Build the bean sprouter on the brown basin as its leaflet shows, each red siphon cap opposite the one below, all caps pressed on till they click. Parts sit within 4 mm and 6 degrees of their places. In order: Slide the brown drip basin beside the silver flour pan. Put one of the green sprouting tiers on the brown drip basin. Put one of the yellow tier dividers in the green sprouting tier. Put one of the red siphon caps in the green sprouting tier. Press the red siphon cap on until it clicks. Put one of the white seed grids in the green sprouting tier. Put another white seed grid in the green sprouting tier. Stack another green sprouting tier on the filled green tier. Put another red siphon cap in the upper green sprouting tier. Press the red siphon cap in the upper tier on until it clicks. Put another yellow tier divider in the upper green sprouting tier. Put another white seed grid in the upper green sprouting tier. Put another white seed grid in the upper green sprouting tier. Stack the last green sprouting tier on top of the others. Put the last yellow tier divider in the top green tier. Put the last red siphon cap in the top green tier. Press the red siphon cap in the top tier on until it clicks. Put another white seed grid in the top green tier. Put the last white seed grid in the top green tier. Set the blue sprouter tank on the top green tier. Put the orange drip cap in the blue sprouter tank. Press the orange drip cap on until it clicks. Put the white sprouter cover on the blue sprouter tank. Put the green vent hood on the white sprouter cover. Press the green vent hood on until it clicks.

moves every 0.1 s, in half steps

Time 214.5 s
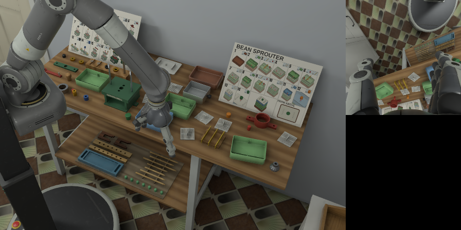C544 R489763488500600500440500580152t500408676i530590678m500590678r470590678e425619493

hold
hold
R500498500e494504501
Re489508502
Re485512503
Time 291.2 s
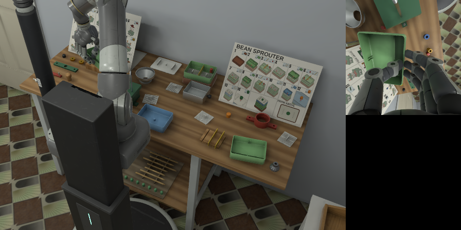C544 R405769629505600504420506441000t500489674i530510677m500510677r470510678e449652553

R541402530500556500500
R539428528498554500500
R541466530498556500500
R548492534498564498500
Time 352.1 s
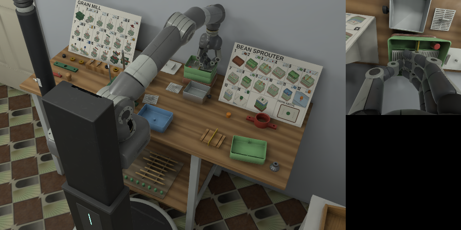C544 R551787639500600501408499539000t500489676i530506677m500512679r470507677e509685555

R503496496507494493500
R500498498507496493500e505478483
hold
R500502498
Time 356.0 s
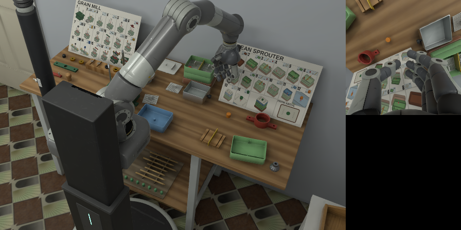C544 R568773593505600500443503582013t500481676i530517678m500517678r470517678e510655525

R541532382498544502500
R541534382498544502500
R541536382498546502500
R541534382498546502500
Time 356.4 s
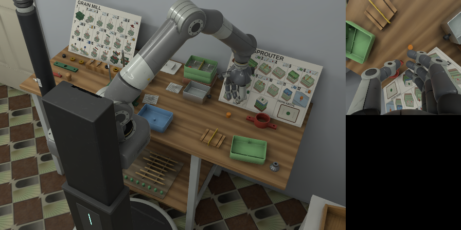C544 R579782563503600497479504598013t500481676i530517678m500517678r470517678e513654517

R542534380497544504500
R541536382497542504500
R537542393498540502500
R532546410498534500500
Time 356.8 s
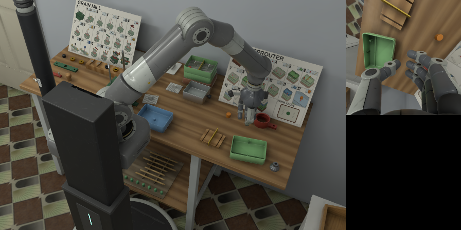C544 R587789540500600495508505600013t500481676i530517678m500517678r470517678e520657510

R522550437500524500500
R514546462500514500500
R505526483
R501506496
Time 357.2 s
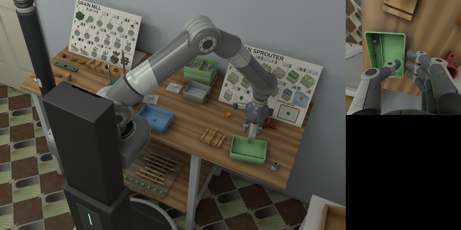C544 R591800528498600495524505597013t500481676i530517678m500517678r470517678e525662507

hold
hold
R500512502
R500524502
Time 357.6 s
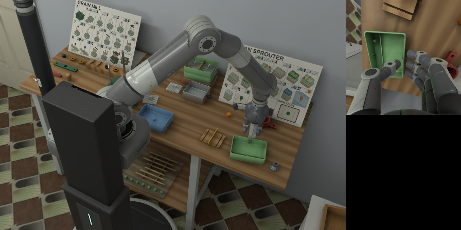C544 R591801528499600495524505597013t500481676i530517678m500517678r470517678e525663508

R500528502
R500526500
R500520500
R500512500500502500500
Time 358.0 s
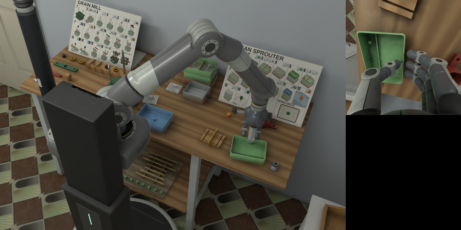C544 R591806528499600495524505597013t500481676i530517678m500517678r470517678e527666508

R498506500
hold
R500500500
hold
Rt500504500i500497500m500497500r500496500
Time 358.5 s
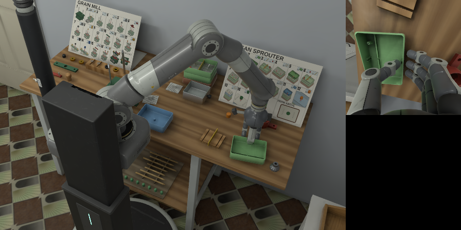C544 R591807528499600495525505597013t500481676i530517678m500517678r470517678e528667509

Rt500505500i500496500m500496500
Rm500496500r500496500
Rt500505500i500496500m500496500r500495500
Rt500499500i500496500m500496500
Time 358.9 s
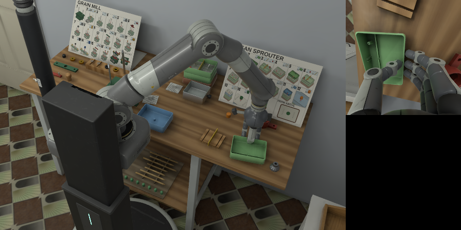C544 R591807528499600495525505597004t500486676i530513678m500513678r470512678e528667509

Rt500499500m500496500r500495500
Ri500496500m500496500r500501500
Ri500496500m500495500r500501500
Rt500501500i500499501m500501500r500499500
Rt500510496i500498499m500496498r500494498
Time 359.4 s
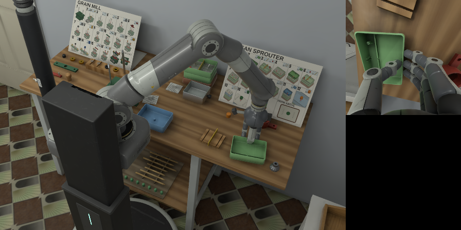C544 R591807528499600495525505597002t500484676i530509678m500509678r470511678e528667509

Rt500519492i500493497m500492496r500489496
Rt500524487i500489494m500488494r500487494
R500498500t500522488m500488494r500487494
R500480502498500500500t500521489i500488494m500487494r500486494
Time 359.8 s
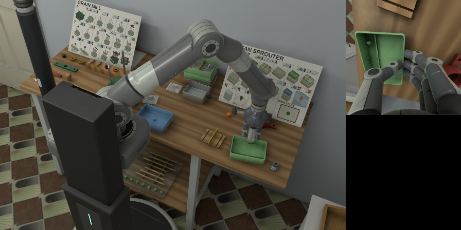C544 R591807528499600495525505597000t500488675i530509677m500509677r470509678e528667509

R497456506496504501500
R487436524498520502500
R477426544500540500500r500487495
R465436563498556500500
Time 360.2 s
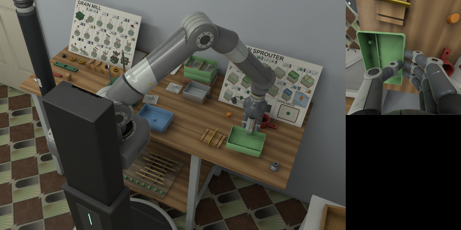C544 R589795533498600494540506592000t500488675i530509677m500509677r470508678e521659511

R459452576498566502500
R458464579500572502500
R458466577500572500500
R456466577500572500500
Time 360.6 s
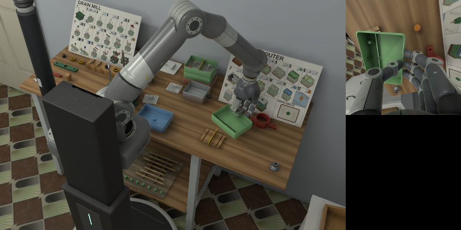C544 R580787548495600496577506564000t500488675i530509677m500509677r470508678e512655521

R456468579500570502500
R456468579500570502500
R458468577500572502500
R456466577500572502500e463490532
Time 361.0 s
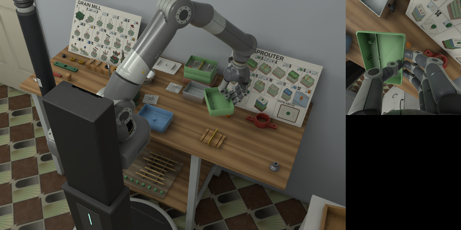C544 R569778568493600499600507506000t500488675i530509677m500508677r470508678e502652530

R456466579500570500500e462490529
R458468579500570500500
R456468579500570502500
R456474579500572500500
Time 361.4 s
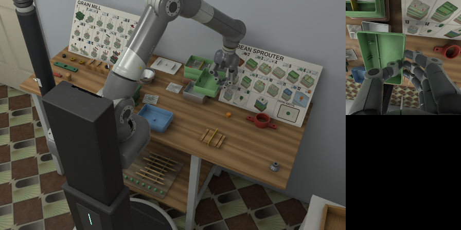C544 R559771585494600503588507454000t500488675i530509677m500508677r470508678e493651537

R456482577500572500500
R456488579502572500500
R456490579502572500500
R456492579500572500500
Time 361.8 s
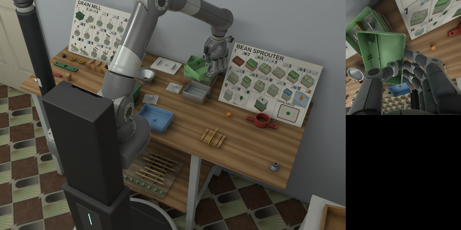C544 R549768603496600506550507413000t500488675i530509677m500508677r470508678e482652546

R456492579500572500500
R456494579502572500500
R456496579502570500500
R459504574500566500500
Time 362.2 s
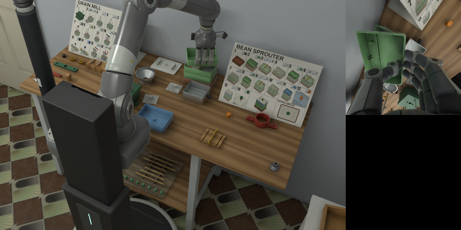C544 R541767618499600507503507400000t500488675i530509677m500508677r470508678e472658556

R465514564500560500500
R475524544502542500500
R487528526502524498500
R493520513502512498500
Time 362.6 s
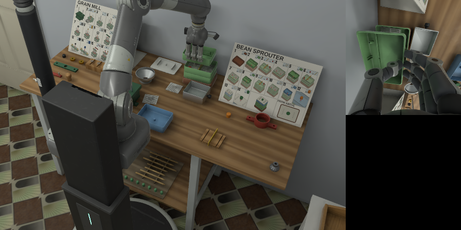C544 R533772631502600506464506407000t500488675i530509677m500508677r470508678e466665563

R497510506500506500500t500520490m500488495r500486494
hold
hold
R500498498502500498500
